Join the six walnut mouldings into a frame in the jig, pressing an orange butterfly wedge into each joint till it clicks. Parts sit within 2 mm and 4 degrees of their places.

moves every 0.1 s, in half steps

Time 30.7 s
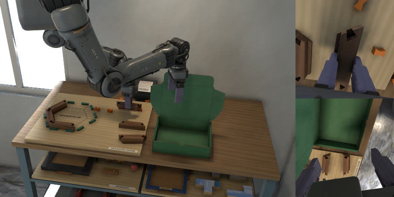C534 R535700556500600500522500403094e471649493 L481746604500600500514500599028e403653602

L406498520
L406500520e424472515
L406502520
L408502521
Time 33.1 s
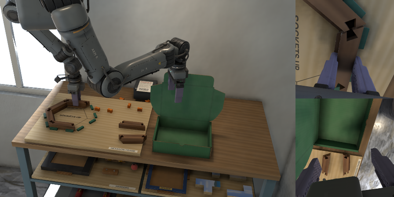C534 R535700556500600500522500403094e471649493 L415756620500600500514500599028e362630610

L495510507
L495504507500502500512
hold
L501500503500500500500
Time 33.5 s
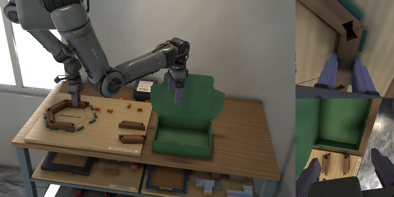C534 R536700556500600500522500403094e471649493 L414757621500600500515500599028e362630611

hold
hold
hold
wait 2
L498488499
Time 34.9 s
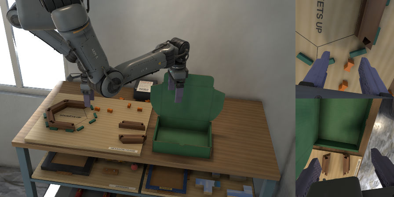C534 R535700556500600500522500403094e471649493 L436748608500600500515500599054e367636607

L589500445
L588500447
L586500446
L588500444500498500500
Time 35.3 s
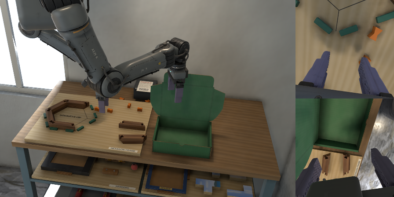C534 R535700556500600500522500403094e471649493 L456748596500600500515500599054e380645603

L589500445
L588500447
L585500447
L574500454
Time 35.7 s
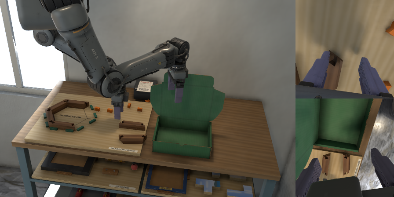C534 R535700556500600500522500403094e471649493 L475748584500600500514500599054e396652599

L557498464
L534500480
L513500492
L501500498
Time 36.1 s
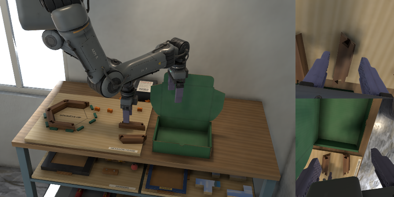C534 R535700556500600500522500403094e471649493 L484748579500600500514500599054e404654597

hold
hold
L516508499
L529520496500502500500
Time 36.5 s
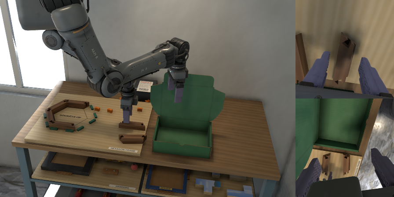C534 R535700556500600500522500403094e471649493 L485749579500600500514500599054e406654597

L532534493
L521542495
L508534498
L503518499498500499460
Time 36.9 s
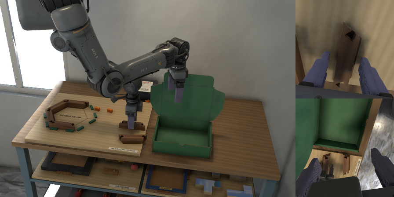C534 R535700556500600500522500403094e471649493 L490757578500600500515500599054e414655596

L500508500498500499460
L499504502500500500460
hold
hold
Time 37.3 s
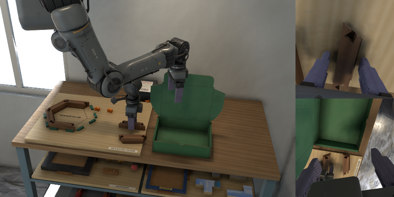C534 R535700556500600500522500403094e471649493 L490758578500600500515500599053e415655595

L500500500500500500460
L500500500500500500469
hold
hold
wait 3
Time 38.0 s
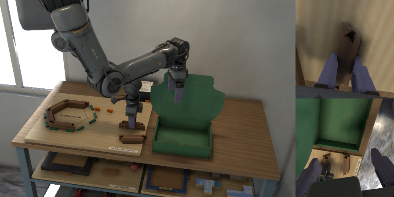C534 R535700556500600500522500403094e471649493 L490758578500600500515500599028e415655595

L500490500
L498476499
L494458501500496500500
L486446503500490500500
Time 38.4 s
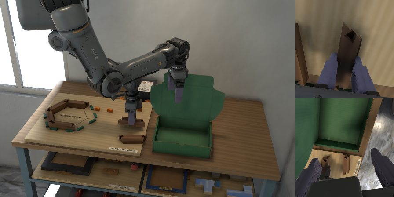C534 R535700556500600500522500403094e471649493 L489752578500600500514500599028e411655596

L464460507500478500500
L443482509500470500500
L427494510502466501500
L426498512502466501500
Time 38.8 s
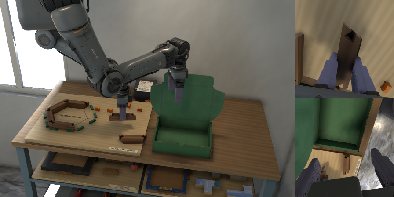C534 R535700556500600500522500403094e471649493 L476746580500600500490500599028e397653595

L424500511500466500500
L424500511500464500500
L424502511500464500500
L425502509500466500500
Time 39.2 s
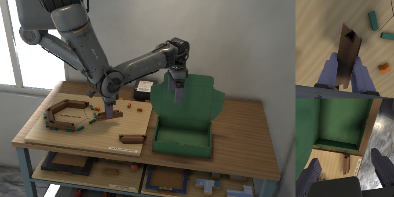C534 R535700556500600500522500403094e471649493 L459747582500600500463500593028e383647592

L424500511500466500500
L424500511500466500500
L424500511500466500500
L424500511500466500500
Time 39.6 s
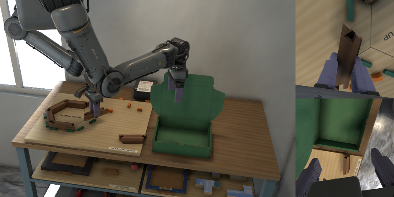C534 R535700556500600500522500403094e471649493 L442746584500600500440500580028e370640586

L427500510500466500500
L435502509502466501500
L452508506502472501500
L471512504500482500500
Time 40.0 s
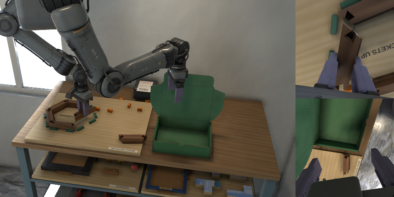C534 R535700556500600500522500403094e471649493 L430747586500600500424500566028e362633578

L486512503500490500500
L497510501
hold
hold
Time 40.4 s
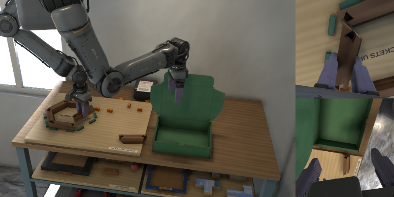C534 R535700556500600500522500403094e471649493 L429749586500600500422500562028e363633577

hold
L501510496
L504520491
L505526486
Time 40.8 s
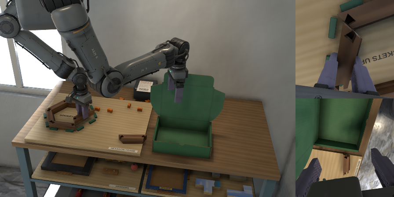C534 R535700556500600500522500403094e471649493 L429752585500600500422500562028e364634577

L506528485
L503524485
L501518488
L500510493
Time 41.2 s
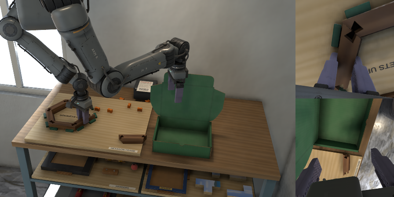C534 R535700556500600500522500403094e471649493 L430757582500600500422500562028e367637576

L501506496500500500512
L501502496
hold
hold
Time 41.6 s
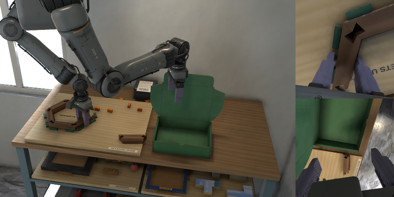C534 R535700556500600500522500403094e471649493 L430758581500600500422500562040e368637576

hold
hold
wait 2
L500488500
L503474499500502500514
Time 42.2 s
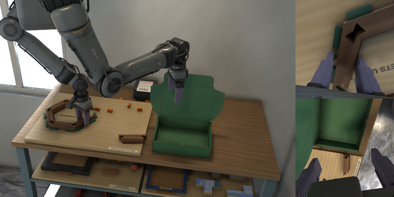C534 R535700556500600500522500403094e471649493 L430757581500600500422500562040e367637576

L513462492500510500500
L530454484500518500500
L554466472500526500500
L572486463500532500500
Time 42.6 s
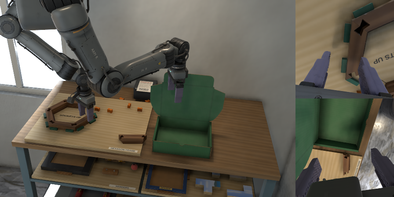C534 R535700556500600500522500403094e471649493 L436748578500600500430500572054e366637579

L581496457500532500500
L581500457500532500500e563544532
L581500457499534502500e570542529
L581500457499534502500
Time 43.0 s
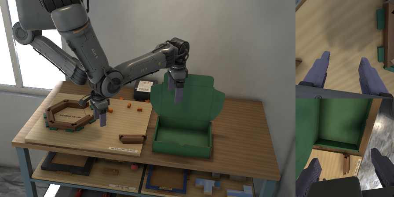C534 R535700556500600500522500403094e471649493 L454748568500600500451500587054e380646586

L582500455500532500500
L581500457500532500500
L581498457498534499500
L580498455498532499500
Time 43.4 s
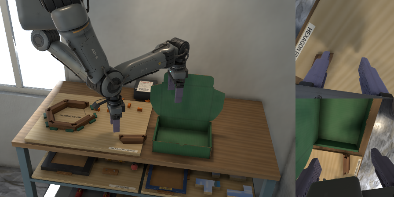C534 R535700556500600500522500403094e471649493 L470748560500600500471499596054e398653587

L568500462500530500500
L554500472500528500500
L531500483500518500500
L513500492500508500500
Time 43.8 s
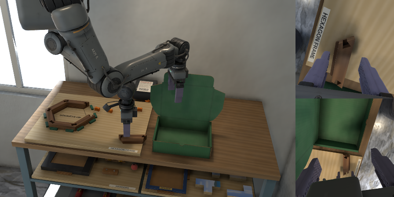C534 R536700556500600500522500403094e471649493 L485748552500600501494499600054e410655586

hold
hold
L514508500
L530520502
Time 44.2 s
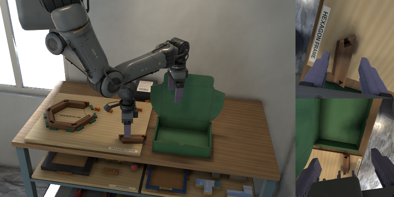C534 R535700556500600500522500403094e471649493 L486749552500600501495499600054e412655585

L532534503500502500500
L520542502
L507534500
L503518499498500499460
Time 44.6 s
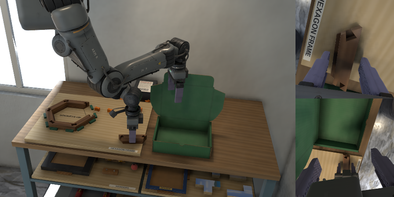C534 R535700556500600500522500403094e471649493 L491757552500600501496499600054e419655582

L500508500498500499460
L500504500500500500460
hold
hold
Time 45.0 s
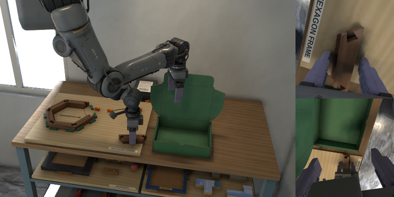C534 R535700556500600500522500403094e471649493 L491758552500600500496500600046e420655581

L499500502500500500460
L499500502500500500469
hold
hold
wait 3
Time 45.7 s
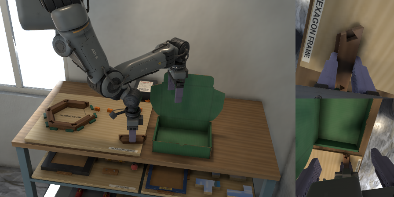C534 R535700556500600500522500403094e471649493 L491758552500600500496500600028e420655581

L500490500
L499476502
L495458504500504500500
L488446511500510500500
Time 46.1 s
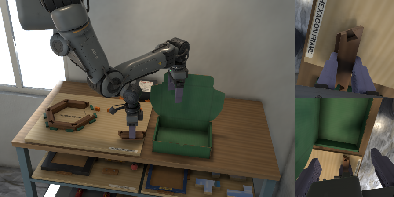C534 R535700556500600500522500403094e471649493 L490751553500600500499500600028e417656583

L471460528500522500500
L454480546500532500500
L442494555500536500500
L438498557500536500500
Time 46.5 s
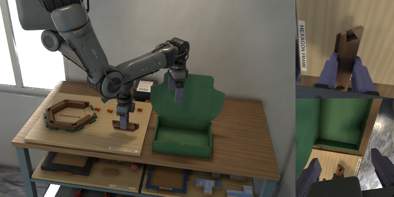C534 R535700556500600500522500403094e471649493 L480746563500600500522500597028e405654593

L439500560500536500500
L439502560502536501500
L439502560502536501500
L439500560500536500500
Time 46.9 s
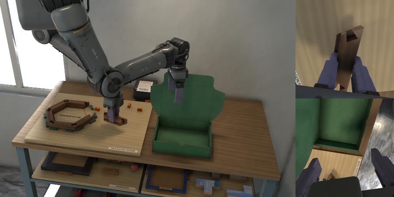C534 R535700556500600500522500403094e471649493 L466747576500600500549500587028e392650603

L437500559499536502500
L440500558500536500500
L440500558500536500500
L439500560500536500500
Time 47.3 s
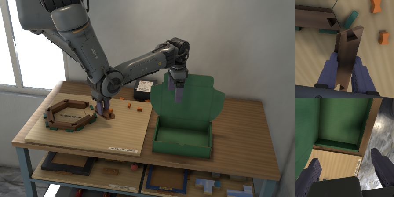C534 R535700556500600500522500403094e471649493 L452746589500600500571500570028e382643614

L437500559500536500500
L439500560500536500500
L441502557500536500500
L447502551500534500500
